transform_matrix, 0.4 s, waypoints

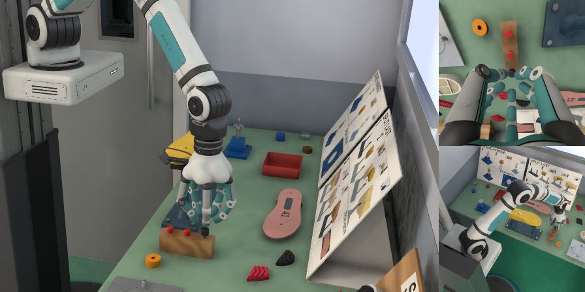R 574 -308 952, 1 -2 -100, 85 53 0, 30, tips 0 -25 146, 21 -7 146, 13 18 146, -13 18 146, -21 -7 146. Base. Camera 826 -1287 1521, -21 90 -37, 97 24 3
matrix: -0.528 0.849 0.011 0.574 0.849 0.528 -0.019 -0.308 -0.022 -0.001 -1.000 0.952; gripper: 0.030; thumb: 0.000 -0.025 0.146; index: 0.021 -0.007 0.146; middle: 0.013 0.018 0.146; ring: -0.013 0.018 0.146; little: -0.021 -0.007 0.146
base: 0.000 0.000 0.000

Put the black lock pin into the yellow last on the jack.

matrix: -0.528 0.849 0.011 0.575 0.849 0.528 -0.019 -0.306 -0.022 -0.001 -1.000 0.952; gripper: 0.032; thumb: 0.000 -0.024 0.146; index: 0.023 -0.007 0.147; middle: 0.014 0.020 0.146; ring: -0.014 0.020 0.147; little: -0.023 -0.007 0.146
